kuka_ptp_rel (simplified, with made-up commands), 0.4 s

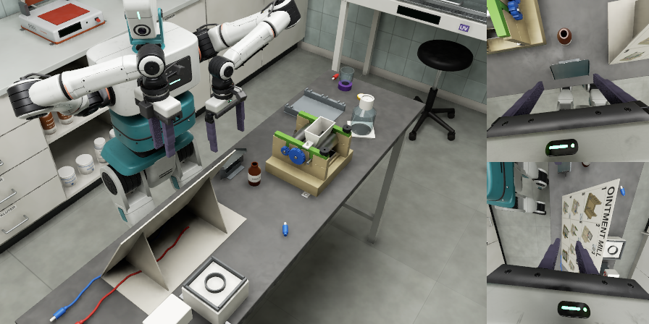R joints 136 42 -103 97 -54 103 144, 400 -200 315, 0 0 -100, 100 4 0, 40. L joints 123 32 -107 130 -71 75 99, 313 102 132, 6 1 -100, 13 -99 -1, 128. Torso joints 378. Base. Camera 1238 -719 1122, -54 52 -66, 69 72 0

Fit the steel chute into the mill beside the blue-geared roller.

R: PTP_REL {A1 0.01, A2 0.07, A3 0.00, A4 0.05, A5 -0.01, A6 0.00, A7 -0.01}
L: PTP_REL {A1 -1.87, A2 -2.23, A3 -1.47, A4 1.60, A5 -3.58, A6 -2.50, A7 3.93}
